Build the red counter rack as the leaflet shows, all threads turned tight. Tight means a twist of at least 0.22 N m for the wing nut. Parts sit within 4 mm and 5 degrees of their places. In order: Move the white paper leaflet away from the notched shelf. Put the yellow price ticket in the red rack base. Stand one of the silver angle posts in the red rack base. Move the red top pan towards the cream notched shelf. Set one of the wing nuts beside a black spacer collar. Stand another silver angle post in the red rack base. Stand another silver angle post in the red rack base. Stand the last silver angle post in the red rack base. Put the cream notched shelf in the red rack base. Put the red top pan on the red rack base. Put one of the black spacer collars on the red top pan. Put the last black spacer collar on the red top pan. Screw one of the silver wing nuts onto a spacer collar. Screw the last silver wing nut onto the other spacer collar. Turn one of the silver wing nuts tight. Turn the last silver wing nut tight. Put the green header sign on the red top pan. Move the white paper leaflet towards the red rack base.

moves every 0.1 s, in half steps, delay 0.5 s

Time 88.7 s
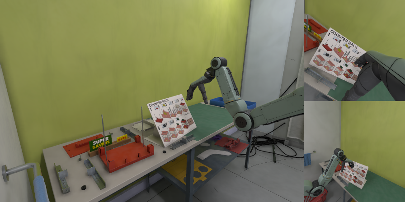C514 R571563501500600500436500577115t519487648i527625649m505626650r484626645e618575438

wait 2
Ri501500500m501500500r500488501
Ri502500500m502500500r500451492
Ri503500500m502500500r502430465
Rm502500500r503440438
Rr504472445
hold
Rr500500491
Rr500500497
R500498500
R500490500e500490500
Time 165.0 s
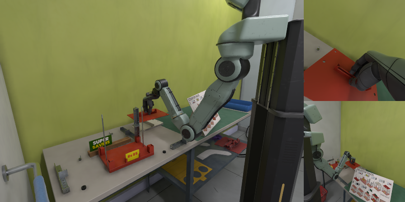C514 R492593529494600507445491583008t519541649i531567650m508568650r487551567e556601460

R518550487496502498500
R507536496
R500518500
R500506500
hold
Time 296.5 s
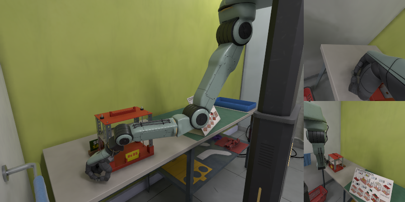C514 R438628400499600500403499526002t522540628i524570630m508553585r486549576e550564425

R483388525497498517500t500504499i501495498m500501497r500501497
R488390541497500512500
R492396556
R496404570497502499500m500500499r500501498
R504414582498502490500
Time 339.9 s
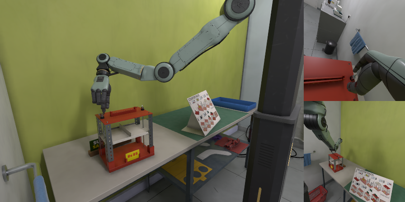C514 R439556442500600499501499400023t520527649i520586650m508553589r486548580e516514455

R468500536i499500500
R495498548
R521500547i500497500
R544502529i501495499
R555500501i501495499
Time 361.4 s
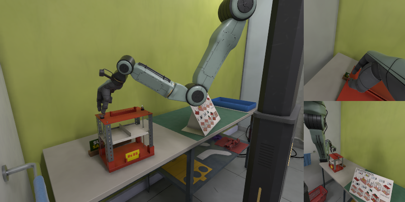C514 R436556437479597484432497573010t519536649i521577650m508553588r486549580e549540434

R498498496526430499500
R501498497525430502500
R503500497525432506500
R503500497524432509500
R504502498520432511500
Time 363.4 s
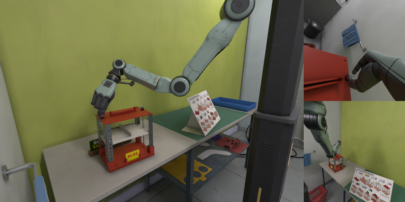C514 R436561437463593498491494401010t519536649i521577650m508552590r486549580e536531452

R503498501502514499500t500502500i499499500
R503498501502530499500t500504500i500496500
R501498497498544496500t501507498i501494498m500500499r500500499
R498498496498554495500t500502500i500499500m499500500r500499500
R497498497497558493500t500503499i500499500
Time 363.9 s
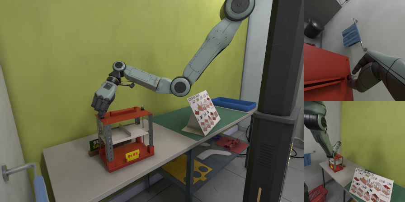C514 R436563437463593498491494401010t519536649i521577650m508552590r486549580e536532451

R497498497496560491500t501508498i501494499m500500498r500500498
R497500497493560490500t502514496i502487496m501500496r500500496
R497498497489560490500
R496498500487560490500i501491497m500500496r500500496
R496498502485560491500t502511497i501492498m500500496r500500497
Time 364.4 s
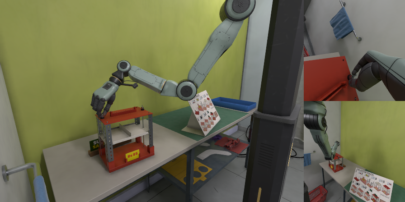C514 R436563437468594511455495411005t519539649i521573650m508553589r486548580e543536448

R498498501483560492500t503509497i501494498m500500496r500500497
R498498501482560493500t502505499i500497499m500500496r500501497
R499500503478560495500t502503499i500499499m500500496r500501497
R499500503477560497500r500501498
R502500504478560501500t503504499i500498499m500500499r500502499
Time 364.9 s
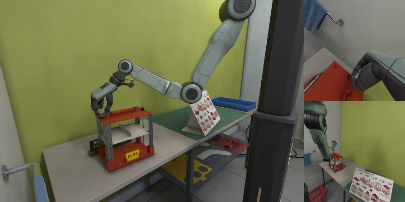C514 R436563437487598514413495451001t519541648i522570649m508553584r486548575e547539443

R502500504479556503500t503507498i500495499
R501500502487534501500t503511497i501491498m500501499r500501499
Rm500501498r500501498
Rt503511497i501490497m500501498
R499500498500500500500t503506499i501495499m500500498r500501498
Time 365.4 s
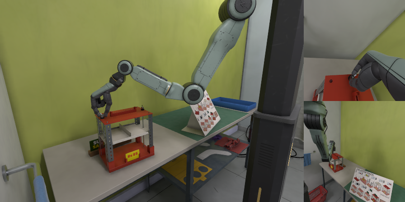C514 R436563437496600498400496508003t518540648i521571649m508553579r486549571e548539440

Rt503503500i500499500m500499500r500500499
R502500499498504501500m500499502r500499502
R502500499490524502500t503503499m500499503r500499503
R502502499485546505500m500500504r500499504
R504502498484552507500t503502499i500499499
R504500498486550508500m500500503r500499502
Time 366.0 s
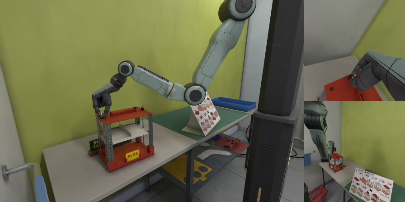C514 R436563438494599492404496529002t518541648i521570649m508554577r486552568e549540439

R504500498489548509500r500499502
R503500497491546509500t503504499i501496499
R503500497493546508500t503507499i501492498m500500499r500500499
R503500497493548508500t503511497i502488496m500500497r500501497
R502500495494548507500t503511497m500500496
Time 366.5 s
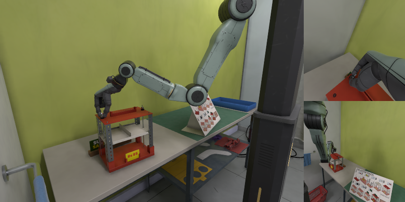C514 R436563438487598485416497554002t519541648i521572650m508553581r486550572e551541437

R502500495496548506500t503509497i502490497r500501497
R502500495498548505500t503508498i501491498m500501497r500501497
R501500493500546504500t503507498
R501500493501546502500i501491497m500501498r500501498
R499500494501544502500t503505499i501493498
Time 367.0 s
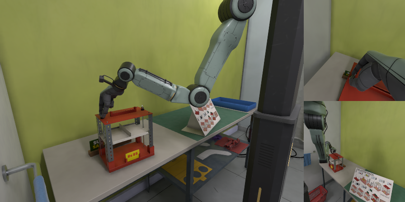C514 R437563437471595485449498586001t519542648i521572650m508553581r486550572e552541433

R500500496500528500500t502503499i501494498
Ri501495499r500500501
Rt502502500m500500501
Rm500500502r500499502
R499500498500504500500
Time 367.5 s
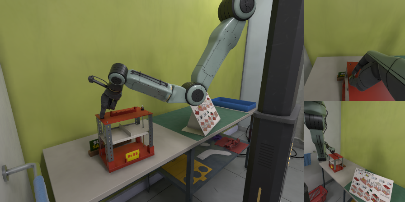C514 R437563437463593499491498600001t519542648i521572650m508554577r486551568e545537427

R498500496500520500500i500496499
R498500495499538498500t502501500i500497499m500499502r500499501
R498500495498540496500t501500500i499498499m500499503r500499503
R498500495498534496500m500499504r500499504
R498500496499520498500t501499500i500498499m500500504r500499504
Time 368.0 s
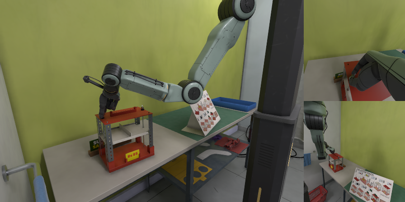C514 R437563437463593503503498600002t519542648i522572650m509554577r486551568e541535426

R501500497499508498500m499500504
Rt502501500i501495499m499500502
Rt502505499i501492498m500500499r500501499
R502500499500498500500i501493498m500500498r500501498
R502498499501488502500t500501500i500498500m500500499r500500499
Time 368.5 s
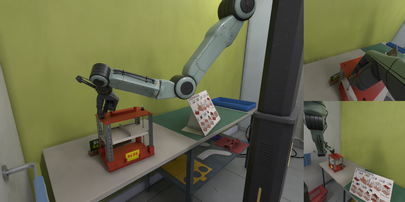C514 R436563436466593513531498595002t519542648i521574650m509553581r486550572e532527422

R504496500501478502500t500499500i500501500m500500501r500499501
R503490501501476502500t500498500i500502500
R503484501501480502500t500497500
R501474502501484502500i500502500
R501468502500490500500t500498500i499502500
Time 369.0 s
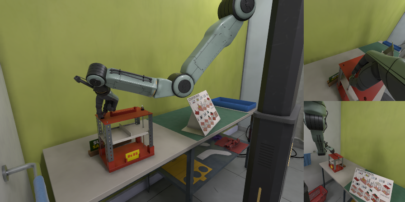C514 R436563436467593514534498594002t519542648i521573650m508553583r486550573e530526421

R500478500500504500500t500497500m500500502r500500502
R500494500500514500500m500500503r500500504
R498500501500488500500t501497500m500499504r500500504
R499500503500456500500m500500503r500500503
R503500507501436497500m500500503
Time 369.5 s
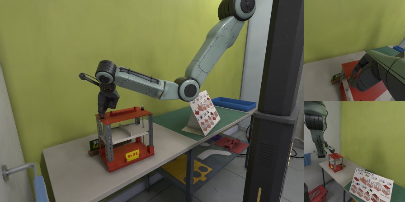C514 R437559436463593508515498599005t519539648i522575650m508553583r486549574e537531424

R502498510501428497500r500500501
R499498507502428495500
R496500506505430491500
R493500503508432490500
R492498501510432489500
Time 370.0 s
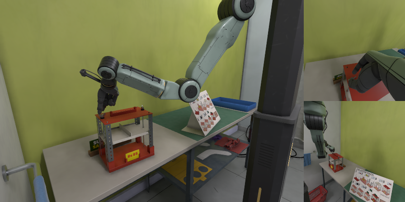C514 R436557436463593503503498600009t519536648i521577650m508552587r486549578e540533425

R496498502512432488500
R496498502517432490500
R496498500520432491500
R497500497521432493500
R497500497524432496500
